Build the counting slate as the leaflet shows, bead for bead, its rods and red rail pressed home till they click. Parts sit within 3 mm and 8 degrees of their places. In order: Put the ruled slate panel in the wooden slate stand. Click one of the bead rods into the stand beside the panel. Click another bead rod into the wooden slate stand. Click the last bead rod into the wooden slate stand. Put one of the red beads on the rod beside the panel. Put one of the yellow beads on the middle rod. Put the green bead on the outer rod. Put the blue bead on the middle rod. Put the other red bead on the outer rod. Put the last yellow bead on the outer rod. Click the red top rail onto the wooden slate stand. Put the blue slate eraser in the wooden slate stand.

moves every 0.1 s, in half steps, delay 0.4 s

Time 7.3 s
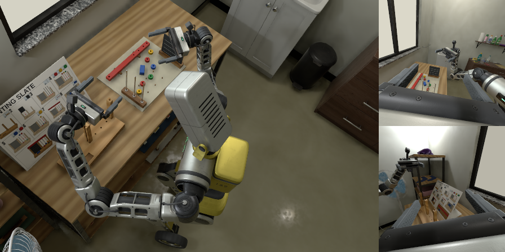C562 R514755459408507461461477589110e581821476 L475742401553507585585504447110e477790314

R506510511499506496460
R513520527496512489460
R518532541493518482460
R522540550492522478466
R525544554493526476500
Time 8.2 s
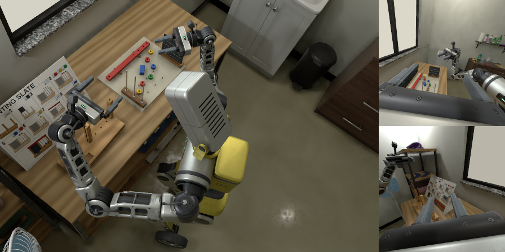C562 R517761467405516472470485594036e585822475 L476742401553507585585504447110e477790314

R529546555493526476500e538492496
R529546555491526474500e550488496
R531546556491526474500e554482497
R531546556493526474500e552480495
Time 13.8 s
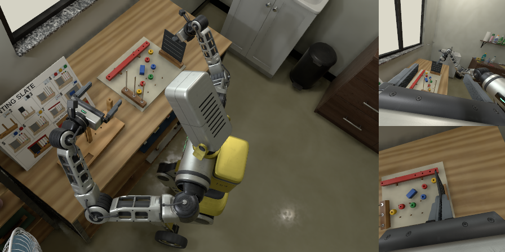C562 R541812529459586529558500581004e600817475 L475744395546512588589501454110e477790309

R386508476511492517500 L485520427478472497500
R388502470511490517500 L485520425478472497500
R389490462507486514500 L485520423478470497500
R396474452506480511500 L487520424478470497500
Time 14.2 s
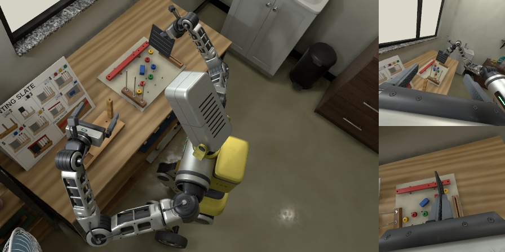C562 R523807526451581532555500584004e597811480 L471748380526525593597494475110e479790291

R408458442506476509500e460454524 L487520424478470497500
R420444434505472507500e455454521 L485520423478470497500
R433432429501470504500e451452518 L485520423480472498500
R448426428500470500500 L487518424480472498500
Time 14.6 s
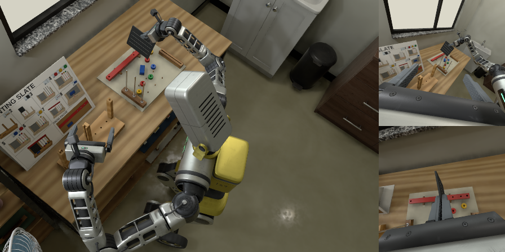C562 R500807519441574532548500588004e591806484 L468752365506540592599490498110e485787275

R457426424500470498500 L487520424478472497500
R458428416500468498500 L487520424478470497500
R458434409500466498500 L488520422478470497500
R459442405500466498500 L488518422478470497500
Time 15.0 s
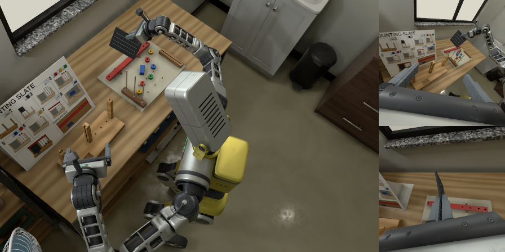C562 R484795505433571521530500596004e582796489 L465757348487553584597489521110e493783262

R460450400501466496500 L488518422478472497500
R461460396501468496500 L487518424480472498500
R461468392503468496500 L490516432482476498500
R466478391503468496500 L494512450486482499500
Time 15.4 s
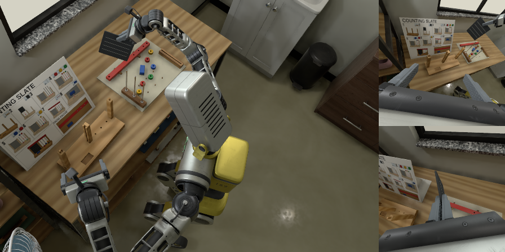C562 R475781487432573505506499600004e565792488 L463761332471566570590493544110e501779253

R466486391503468495500 L496508469490488498500
R466490391503468495500 L497504485
R466490389503470495500
R468492389503470495500
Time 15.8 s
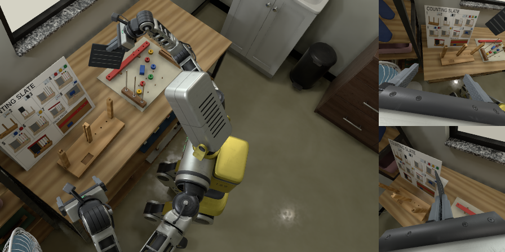C562 R467773465436576490482498598004e548788483 L460764317461575553580499560110e508777247

R468490389503470495500
R468490389503468495500e455460460
R468490389503468495500e456456456
R469490393501470494500e455464443
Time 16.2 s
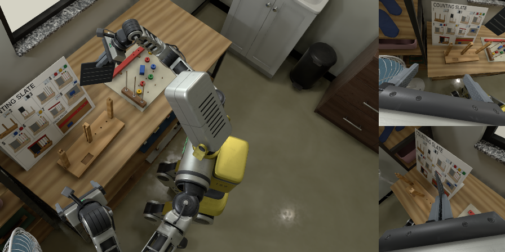C562 R460771441443579478460497592004e533784475 L460765314459577549577500563110e510776247

R470492391501470494500
R470492391503470495500
R468490391503470495500
R470490391503470495500
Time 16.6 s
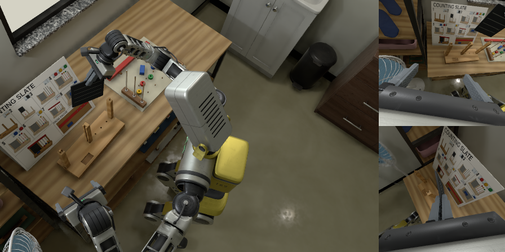C562 R453769418453582468440497580004e522777465 L460765314459577550577500563110e510776247

R472496400503472496500
R479510424502478498500
R487520454500488498500
R494520480500494500500
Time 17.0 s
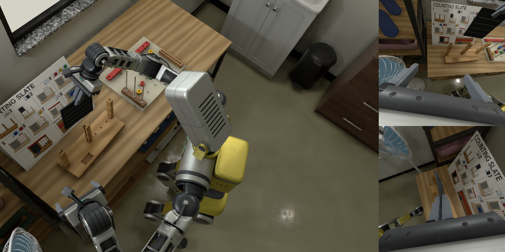C562 R446768394466585461424499565004e512769449 L460765314459577550577500563110e510776247

R499514496500498500500
hold
R500500502
hold
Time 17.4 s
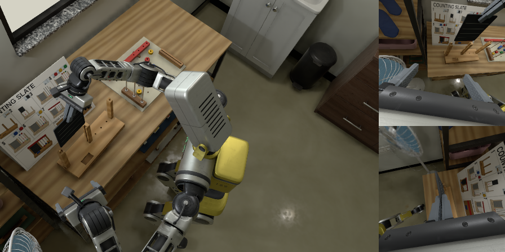C562 R442770380473587458416500553004e507765434 L460765314459577550577500563110e510776247

hold
hold
R500504500
R500510500
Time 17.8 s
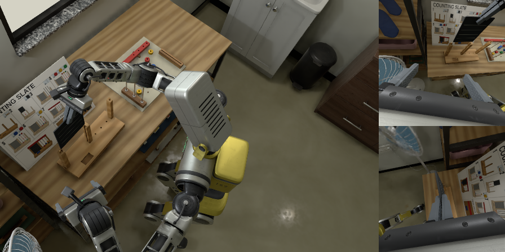C562 R442772380473587458415500553004e507766434 L460765314459577550577500563110e510776247

R500520502
R500526500
R500526500
R500522500
R500520502
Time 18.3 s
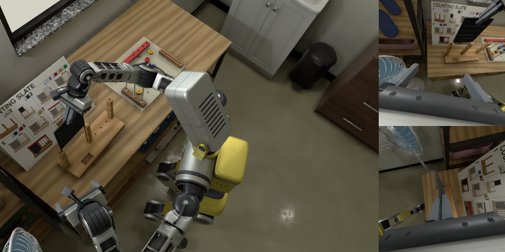C562 R442773380473587458415500553004e507767435 L460765314459577550577500563110e510776247

R500518500
R500512500
hold
R500498500498502500500
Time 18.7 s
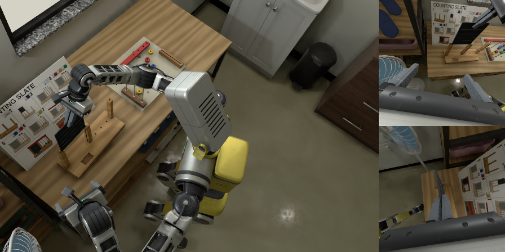C562 R442779380473587458415500553004e507770436 L460765314459577550577500563110e510776247

hold
hold
R500520498
R500544498e500536508
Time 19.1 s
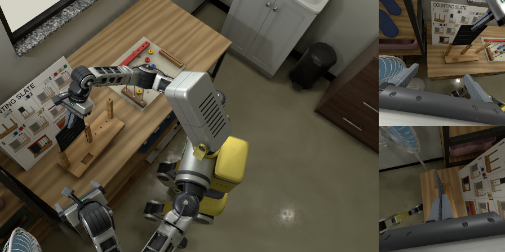C562 R442781380473587458415500553004e507772437 L460765314459577550577500563110e510776247

R500570500e502554511
R500584500 L500500500
R500590500
R500592498
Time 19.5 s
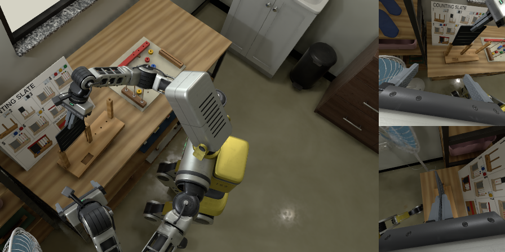C562 R442784380473587458416500554004e507773437 L460765314459577550577500563110e510776247

R500584498
R500572500
R500554500
R500536500
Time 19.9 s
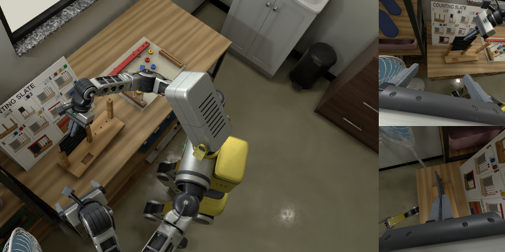C562 R442802380473586457416500554004e509785441 L460765314459577550577500563110e509776247

R500516500
R500504500
hold
hold
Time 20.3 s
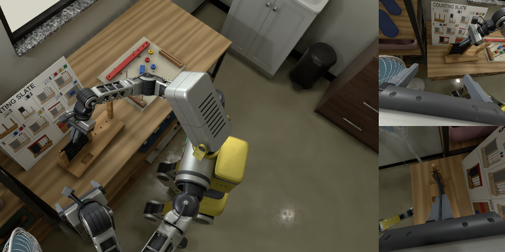C562 R442816380473586457416500554004e511794443 L460765314459577550577500563110e509776247

R500500498502500500522
hold
hold
hold
hold
